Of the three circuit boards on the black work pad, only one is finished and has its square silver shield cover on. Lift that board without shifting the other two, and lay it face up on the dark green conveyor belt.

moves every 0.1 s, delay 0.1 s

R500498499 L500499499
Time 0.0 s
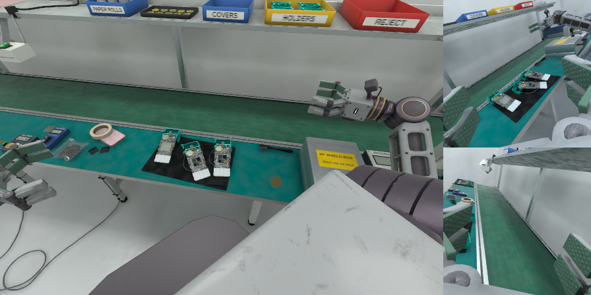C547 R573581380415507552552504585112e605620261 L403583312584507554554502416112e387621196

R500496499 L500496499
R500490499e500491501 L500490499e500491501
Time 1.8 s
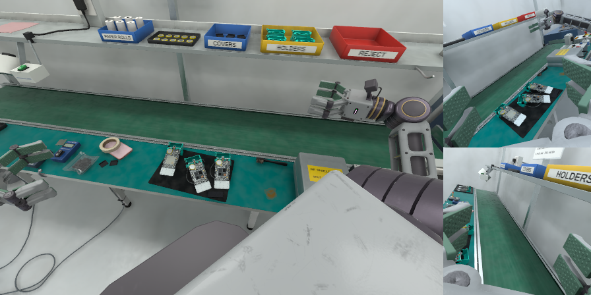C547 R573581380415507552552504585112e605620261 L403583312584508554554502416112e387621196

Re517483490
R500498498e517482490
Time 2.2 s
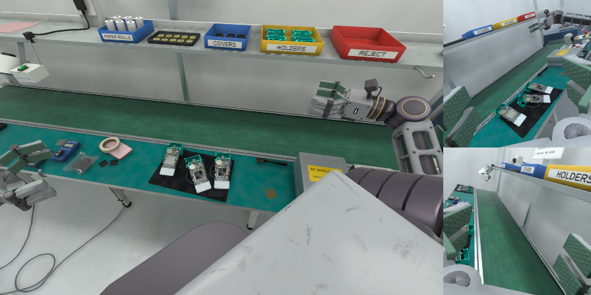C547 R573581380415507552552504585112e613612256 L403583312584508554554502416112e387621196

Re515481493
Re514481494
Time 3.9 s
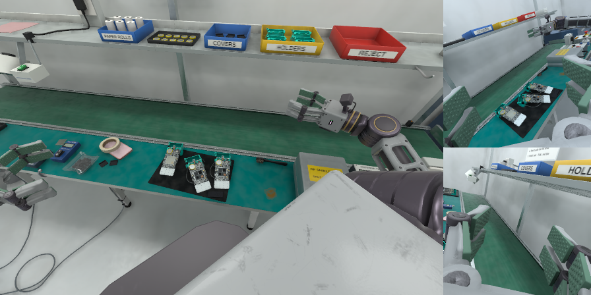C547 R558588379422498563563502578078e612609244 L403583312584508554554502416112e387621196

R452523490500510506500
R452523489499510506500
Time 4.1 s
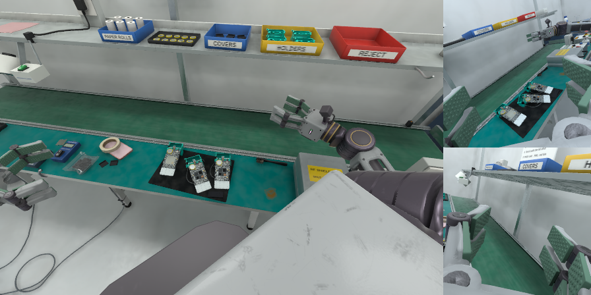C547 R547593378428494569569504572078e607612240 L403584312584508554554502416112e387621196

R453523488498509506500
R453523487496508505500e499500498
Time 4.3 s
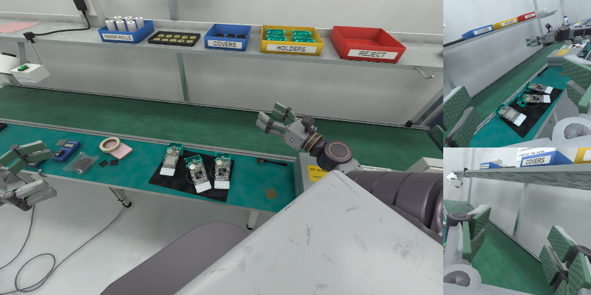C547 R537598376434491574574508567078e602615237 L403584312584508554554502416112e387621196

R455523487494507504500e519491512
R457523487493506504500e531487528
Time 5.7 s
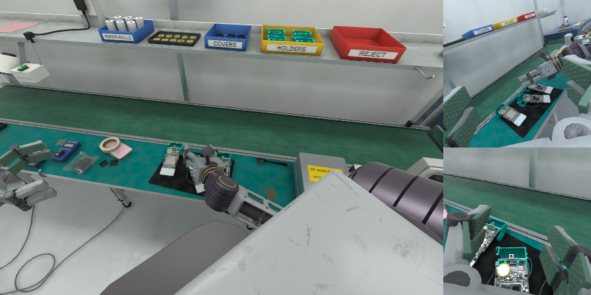C547 R476629362465532588592530525078e586633272 L403584312584507554554502416112e387621196

R463506501486510491500e424517515
R465505503487510490500 L501498499
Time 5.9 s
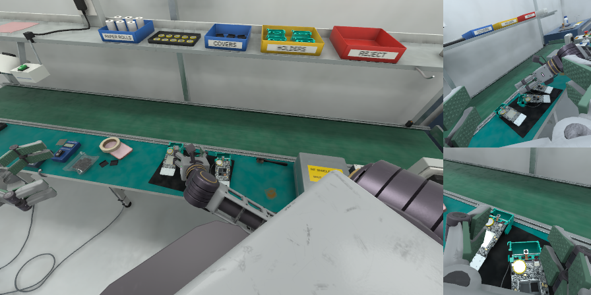C547 R466632362477546586596525513078e562640276 L403584312584507554554502416112e388621196

R466503505488510489500
R468501507490511489500
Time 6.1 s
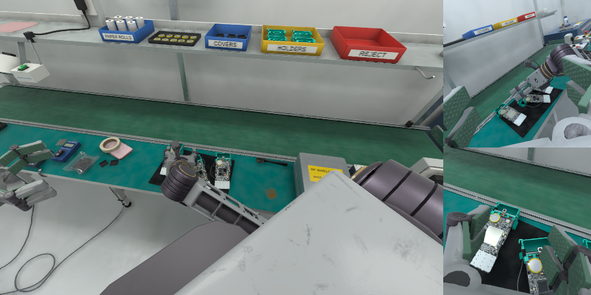C547 R460633363484553583598520506078e555640278 L403584312584507554554502416112e388621196

R472499507492510490500e443490525
R477498507493509492500e458487532
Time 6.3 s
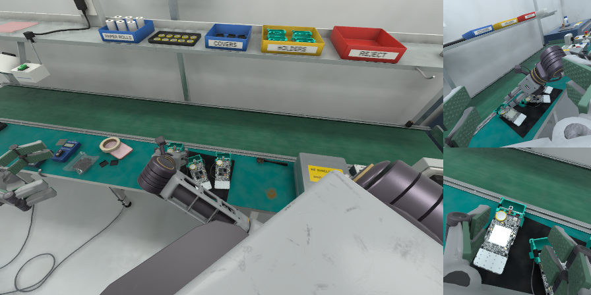C547 R451633365499562579599509494078e534638284 L404583312584507554554502416112e388621195

R485498507495507494500e471488527
R491498505497504496500e481491518
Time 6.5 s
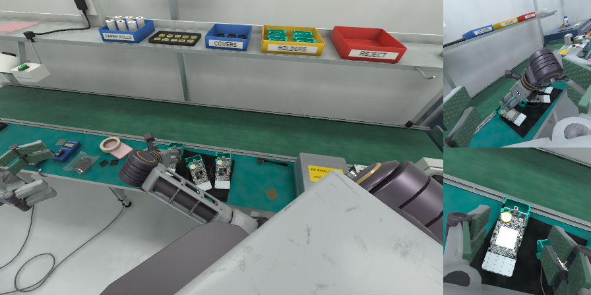C547 R447633366506564576599504489078e530637288 L404583312584507554554502416112e388621195

Re491495509
R500498500
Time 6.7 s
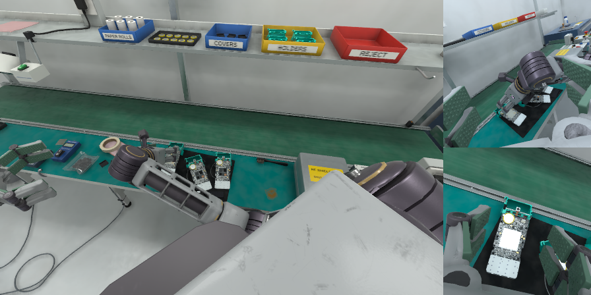C547 R445633367511566575599500485078e526635292 L404583312584507554554502416112e388621195

hold
R501499500500500500500
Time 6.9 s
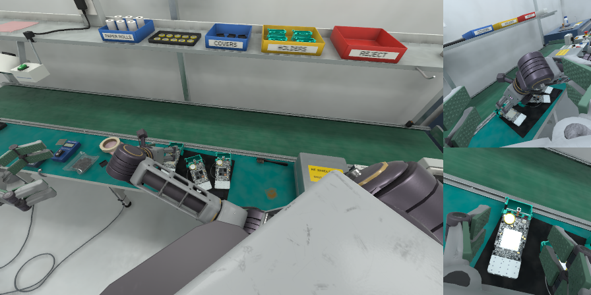C547 R445633367511566574599500485078e525635292 L404583312584507554554502416112e388621195

hold
R501500501
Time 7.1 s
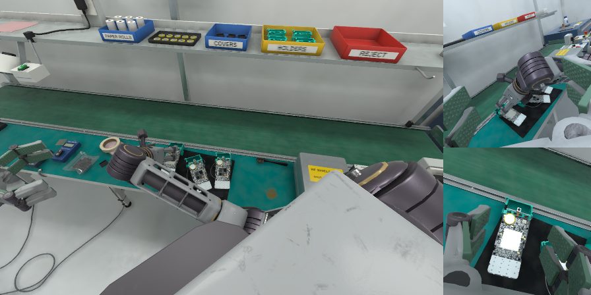C547 R445633367511566574599500485078e525635293 L404583312584507554554502416112e388621195

R503509506
R505519512
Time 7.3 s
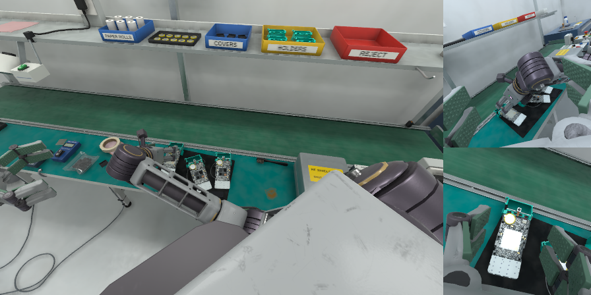C547 R445634368511566574599500485078e526635292 L404583312584507554554502416112e388621195

R505527517e504502496
R505528518e501503492
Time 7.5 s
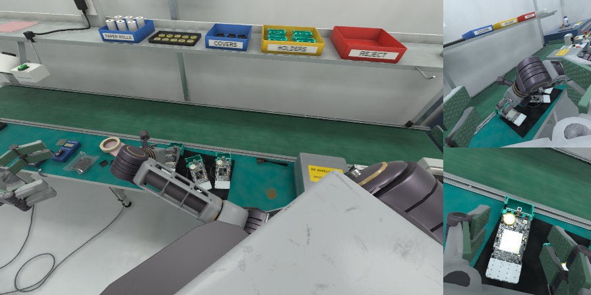C547 R445639371511566574599500485078e527635292 L404583312584507554554502416112e388621195

R504525516e500502494
R503519513e501500500
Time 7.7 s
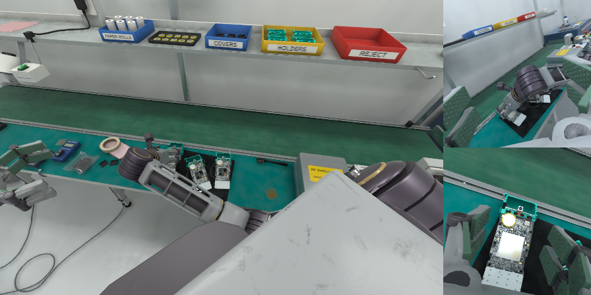C547 R446644374512566574599500485078e527635291 L404583312584507554554502416112e388621195

R503512509
R503508507
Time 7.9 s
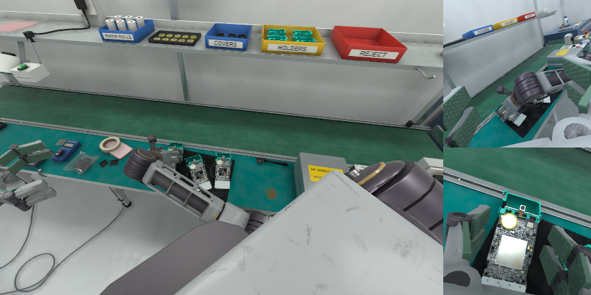C547 R447649378512566574599499485078e527636290 L404583312584507554554502416112e388621195

R502505504
R501502502
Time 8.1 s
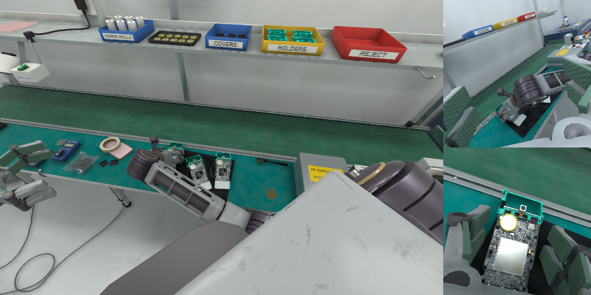C547 R447651379512566574599500485078e527636291 L404583312584507554554502416112e388621195

hold
hold
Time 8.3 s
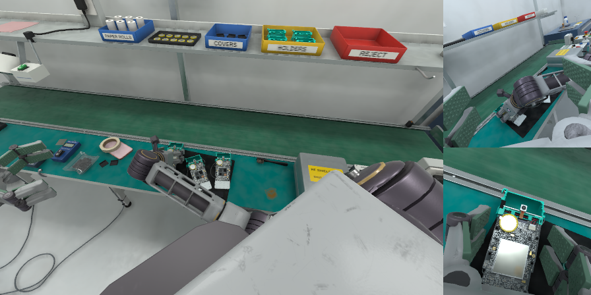C547 R447652379511566574599500485078e528636291 L404583312584507554554502416112e388621195

R501498500500500500460
R501498500500500500460
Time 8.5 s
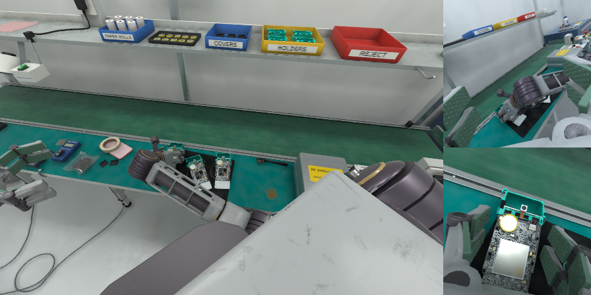C547 R447652379511566574599500485078e528636291 L404583312584507554554502416112e388621195

R501499499500500500460
R501499499500500500460
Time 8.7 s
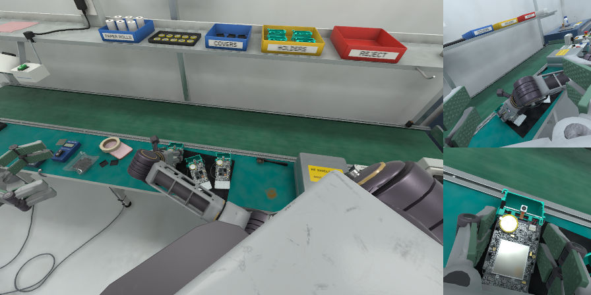C547 R447652380511566574599500485059e527636291 L404583312584507554554502416112e388621195

R501499499500500500490
R501499499500500501490
R501498500500500501490
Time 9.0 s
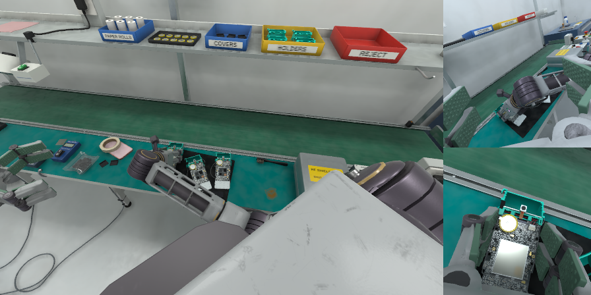C547 R447652379512566574599499485059e527636291 L404583312584507554554502416112e388621195

R501494500
R501488500
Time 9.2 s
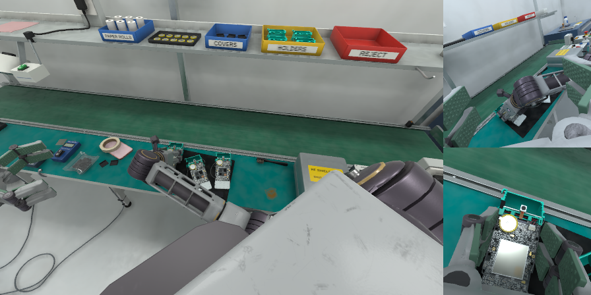C547 R447652379511566574599500485059e527636291 L404583312584507554554502416112e388621195

R502478501
R502471503e494496509
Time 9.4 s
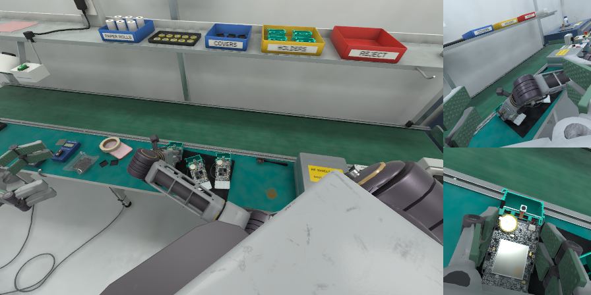C547 R447649379511566574599500485059e527635291 L404583312584507554554502416112e388621195

R503470507e493495512
R503475510e493495512
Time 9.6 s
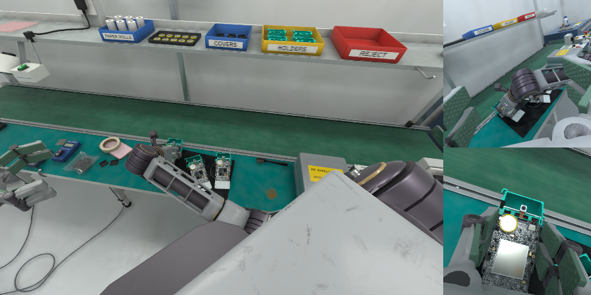C547 R447644380511566574599500485059e526635292 L404583312584507554554502416112e388621195

R502484507
hold
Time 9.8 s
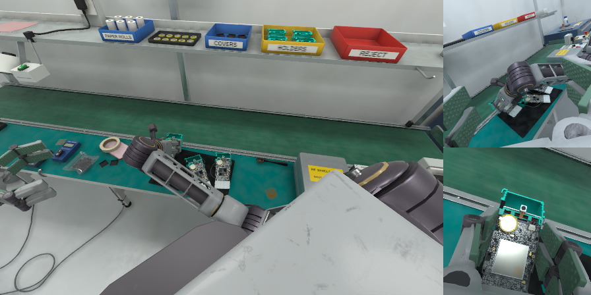C547 R447637383511566574599500485059e525634295 L404583312584507554554502416112e388621195

hold
R502499500501500500500
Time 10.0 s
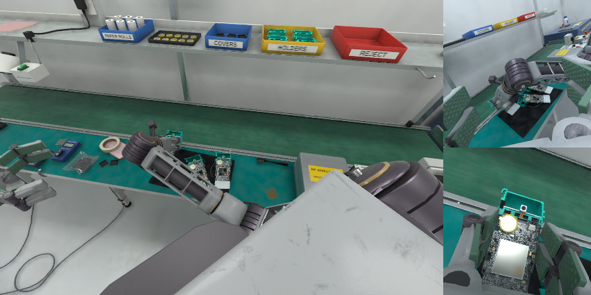C547 R448637383511566574599500485059e524634295 L404583312584507554554502416112e388621195

R502499500
R502498502
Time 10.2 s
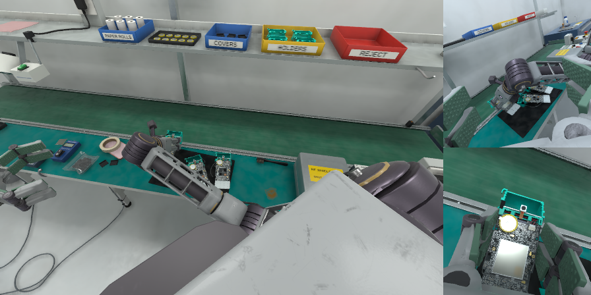C547 R448637383511566575599500485059e525634295 L404583312584507554554502416112e388621195

R503497514
R506496528
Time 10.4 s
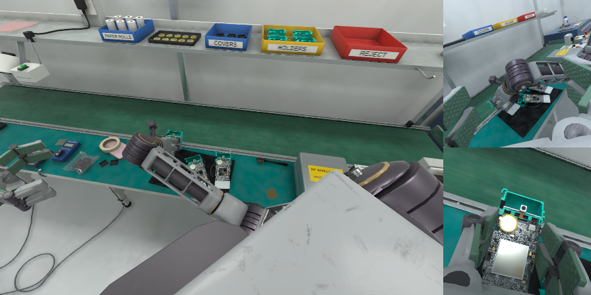C547 R448637383511565575599500485059e525634295 L404583312584507554554502416112e388621195

R508496541
R510497548
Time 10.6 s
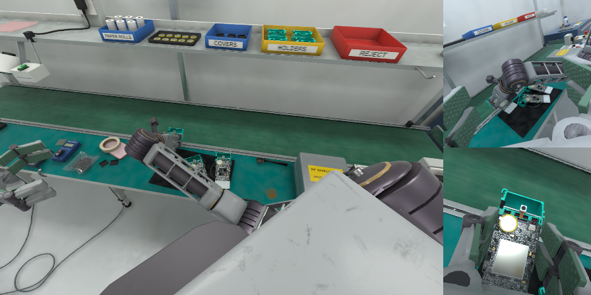C547 R449636389512565575599500485059e524632298 L404583312584507554554502416112e388621195

R511497551e488488518
R512497552e487487517
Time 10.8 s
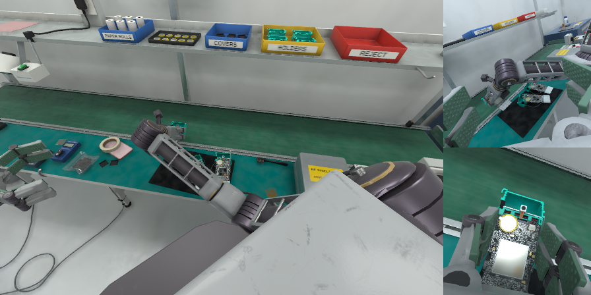C547 R450636399512566574599500485059e523630302 L404583312584507554554502416112e388621195

R511498551e484485516
R511501552e486483520
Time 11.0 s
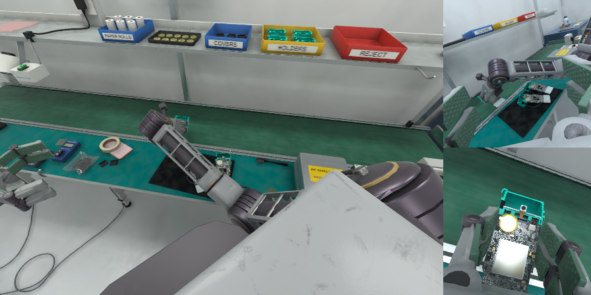C548 R453636411512566574599500485059e520628305 L404583312584507554554502416112e388621195

R510505550e486482521
R510510548e486482521
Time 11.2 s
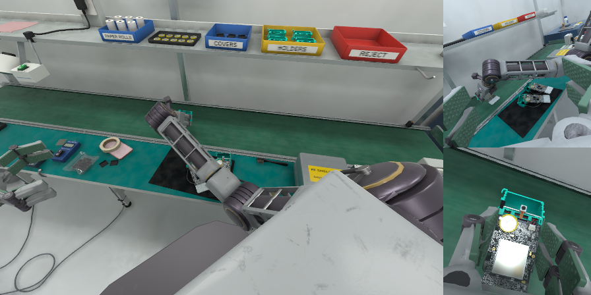C547 R455637422512566574599500485059e517624309 L404583312584507554554502416112e388621195

R507518536
R505524522
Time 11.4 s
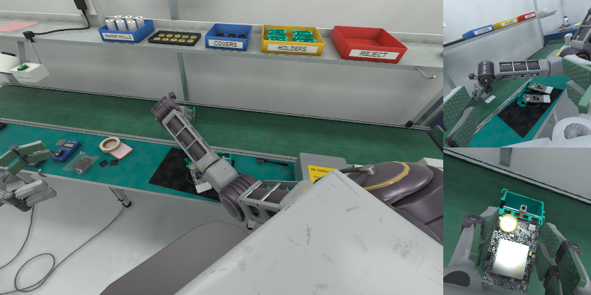C548 R457639433512566574599500485059e514620314 L404583312584507554554502416112e388621195

R504524510
R502521503
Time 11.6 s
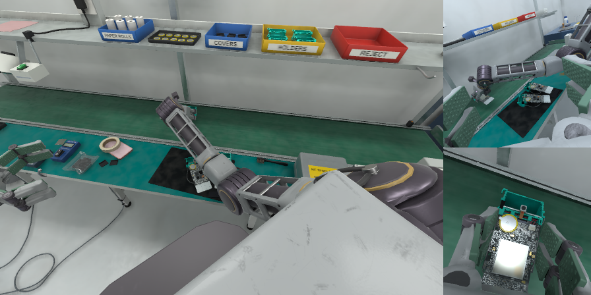C548 R458646439512566575599500485059e514618316 L404583312584507554554502416112e388621195

R501515499
R501510499
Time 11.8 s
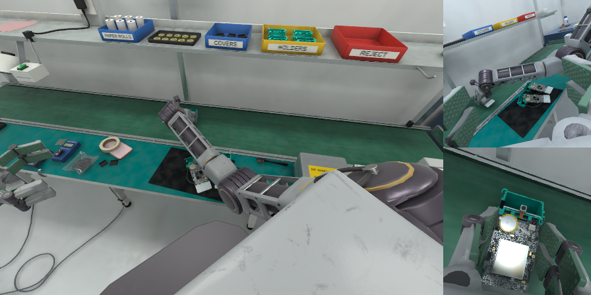C548 R458649439511566575599500485059e514618316 L404583311584507554554502416112e388621195

R501505499
R501503499
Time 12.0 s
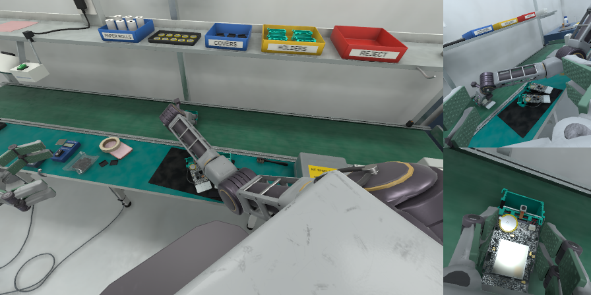C548 R458652439511565575599500485059e514619316 L404583312584507554554502416112e388621195

hold
hold
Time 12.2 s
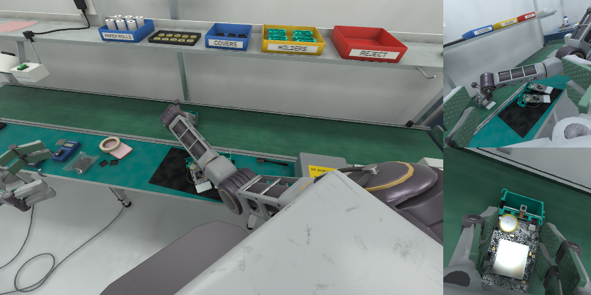C548 R458653439511565575599500485059e514618316 L404583312584507554554502416112e388621195

R501501499500500500525
hold
